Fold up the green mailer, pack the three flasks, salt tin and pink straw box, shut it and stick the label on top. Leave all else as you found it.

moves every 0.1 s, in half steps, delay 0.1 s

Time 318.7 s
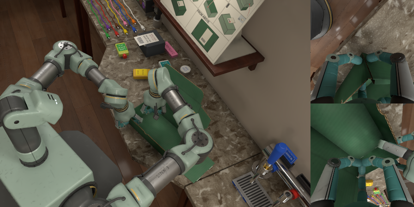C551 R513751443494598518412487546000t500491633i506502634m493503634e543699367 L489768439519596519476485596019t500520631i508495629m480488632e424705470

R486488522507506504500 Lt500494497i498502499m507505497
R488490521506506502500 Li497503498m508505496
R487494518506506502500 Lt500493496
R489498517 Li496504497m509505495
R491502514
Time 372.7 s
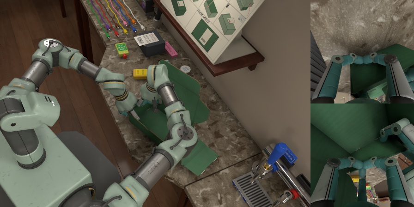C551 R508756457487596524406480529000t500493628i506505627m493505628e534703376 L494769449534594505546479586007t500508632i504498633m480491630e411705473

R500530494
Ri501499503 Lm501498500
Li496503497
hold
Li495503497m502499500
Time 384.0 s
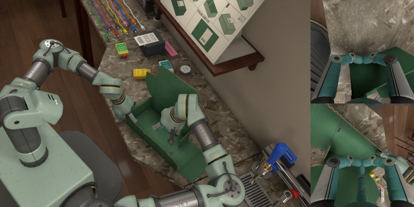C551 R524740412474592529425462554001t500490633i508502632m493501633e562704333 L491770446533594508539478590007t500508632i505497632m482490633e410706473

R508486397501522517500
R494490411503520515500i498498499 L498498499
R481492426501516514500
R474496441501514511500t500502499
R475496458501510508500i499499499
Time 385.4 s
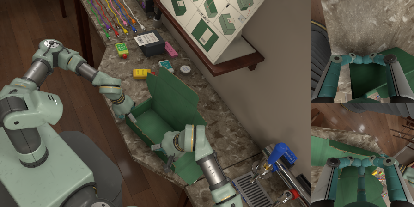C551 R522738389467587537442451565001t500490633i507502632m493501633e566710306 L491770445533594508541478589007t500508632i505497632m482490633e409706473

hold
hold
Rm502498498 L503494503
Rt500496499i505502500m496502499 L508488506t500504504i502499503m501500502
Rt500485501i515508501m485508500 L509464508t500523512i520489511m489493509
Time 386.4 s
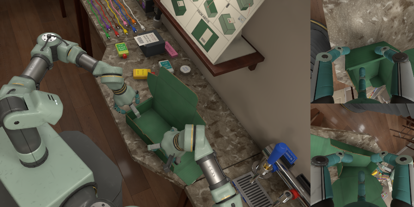C551 R522739390467587537442451565048t500467633i528514633m471514633e566710306 L493755447533594508540479589072t500544647i538478646m462478646e410698474

R495550496m500501500 L541440482490464518500
R494562495 L545464478489458519500t500501500
R494564495t500501500m501501500 L549486473489456519500
R493560496 L547500472489456519500
R493550496i499501500 L550510472489456519500
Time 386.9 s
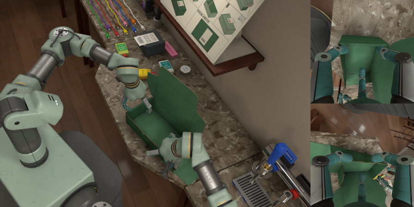C551 R521749389467587537442451565049t500467633i529515633m471516633e564716304 L501746444519598508518489598075t500546647i539477647m461477646e424688471

R493538496 L550518469487456518500
R494524498 L551524470487456518500
R497512497 L549530470487456518500
L542548475490464515500
L530564480493474512500
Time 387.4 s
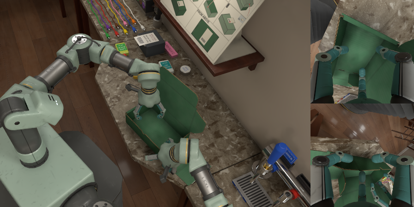C551 R520756389467587537442451565049t500468633i528516633m472516633e563720303 L511751438504600503488498599075t500546647i539477647m461477646e442690464

R497498500 L516574490496484507500
L507572495
L500562500
L497552500
Rm501499500 L497542500
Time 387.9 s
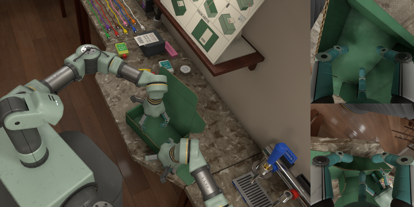C551 R521756389467587537442451565048t500468633i528516633m472516632e563720303 L514766436499600500479499598075t500546647i539477647m461477646e448700460

L496534499
L497528500
L497528500
L497530500m499499501
Rm499501500
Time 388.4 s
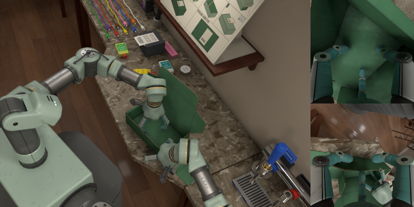C551 R520756388467587537442451565048t500468633i528516633m473515632e563720303 L514768436500600500479500598075t500546646i540478646m461478646e448703460

hold
Li500498502m498498502
Li499498502
hold
Li499497502m497497502
L494528500
R502498504
Li498497503m496497502
hold
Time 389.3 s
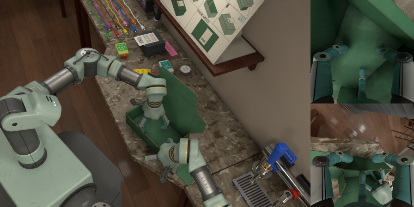C551 R520756389467587537442451565048t500468633i528516633m472516632e563720303 L514768436500600500479500598075t500546646i541478646m462478646e448703460

hold
Lm495496502
L496530499503500500500i498496502
Lt500500501
R509500508
R528500523 Lm494496502
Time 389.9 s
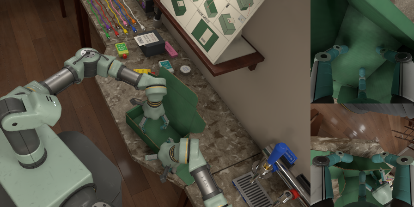C551 R521756389467587537442451565048t500468633i528516633m472516632e563720303 L514768436500600499479501598075t500546647i540478646m461478647e448703460

R542500538 L496530499i498496502
R544498545 Lm494495502
R537498549 Lm493495502
R527496552
R515496557 Lt500501500m493495501
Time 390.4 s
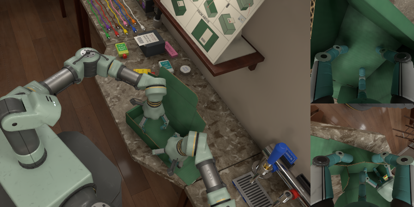C551 R528756396467587537442451565048t500468633i528516633m472516632e563720307 L514768436501600499479501598075t500545647i540477647m461478647e448703460

R501496558t500500499
R486498557 Lm492495501
R476498550t500501499 Li498495502
R467498543 Lt500501500m492494501
R460498532 Li497495502m491494501
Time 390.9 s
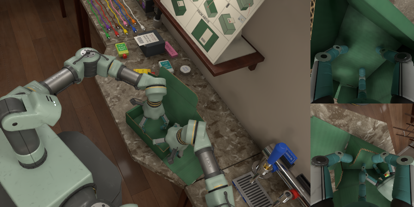C551 R527756407467587537442451565049t500467632i528516633m472516632e563720318 L514768436500600499479501598075t500545647i540477647m461478647e448703460

R454500521t500502500
R450500510
R452502501 Lt500502500m491494501
R464500499
hold
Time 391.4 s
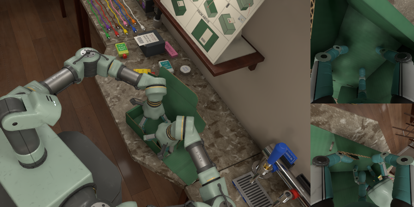C551 R518756410467587537442451565048t500468632i528516633m472516632e561721325 L514768436500600499480501598075t500546647i540477647m461477647e448703460

Lm491494501
R508500499
R530498502t500500501 Lm490494501
R549496497
R560490488t500499502 Li498496502
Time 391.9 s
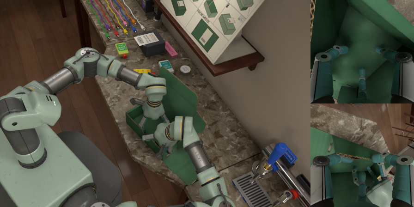C551 R518756410467587537442451565048t500469633i528516633m472516632e561722325 L514768436500600499479501598076t500546646i540477647m461477646e448703460

R557484475
R547474466
R543478461498500499500t500500499 Li499496502
R549494458495500496500 Lm490493501
R564514452491502492500
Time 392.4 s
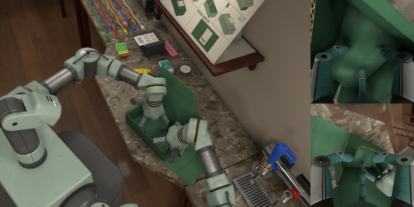C551 R529752405467587537442451565048t500468634i528516633m472516632e563718318 L514768436500600499479501598076t500546646i539477647m461477646e448703460

R582530443486502488500t500500499
R591540438483502486500
R598544436482502485500 Li499495501
R594546438483502486500 Lm494496501
R589544444483502486500 Lt500499500i498498501m496498501
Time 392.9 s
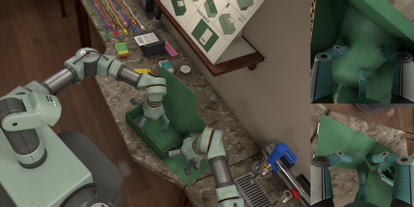C551 R546759393475593528439462570048t500468633i528516633m472516632e565714308 L514768436500600499479501598079t500546646i540477646m456474646e448703460

R578542451486502488500 Lt500496500i494503500m505503500
R566536459488502490500 Lt500492499i489506499m511507499
R549536470491502492500 Lt500489498i487507498m514508498
R526534485 Lt500491499i488506499m512507499
R508530496 Lt500496500i492503500
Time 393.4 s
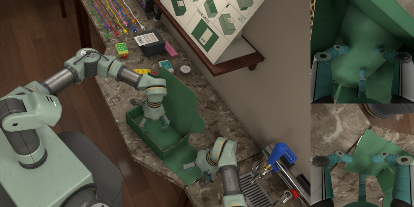C551 R560767384482596521438472573048t500468633i528516633m472516632e565713302 L515768436500600500479501598071t500542645i538480645m461478645e448703460

Lt500499501i497500501m505503501
R497508503 Lt500501501i500499502m502501501
Lt500502501i501498502m500500501
Li502498502
Lt500503501i503497502m499500501
R496502505
R490500512 Lm498499501
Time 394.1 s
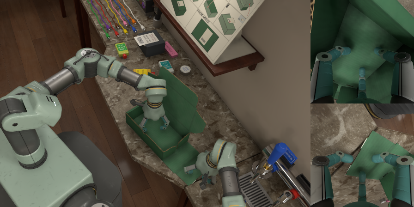C551 R561770383483597520438474574048t500468632i528516633m472516632e565714302 L515768436501600500479500598066t500541646i535481645m463479645e448703460

R483500520t500499501 Lt500504501i504497502
R482500519
hold
R491492508
R491484508t500503500
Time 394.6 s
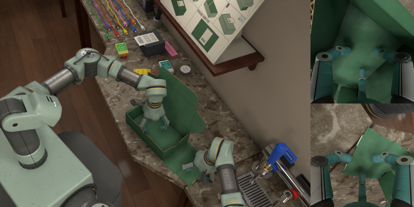C551 R559770385483597520438474574050t500465633i528516633m472516632e565714304 L515768436501600500479500598066t500542646i535481644m463479645e448703460

R489472509
R488460511t500505499
R486454517
R479450522t500508498
R473450529 Li504496502
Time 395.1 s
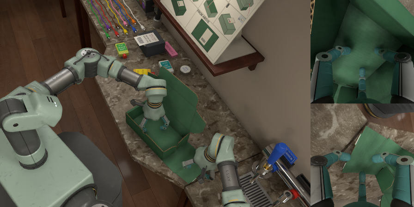C551 R558764386483597520438474574052t500462635i528516633m472516632e565712305 L515768436501600500479500598066t500542646i535481644m464479645e448703460

R468452535500498500500t500510497
R464460540t500512497
R461470543t500512498
R462482542t500511499
R469490534t500506502
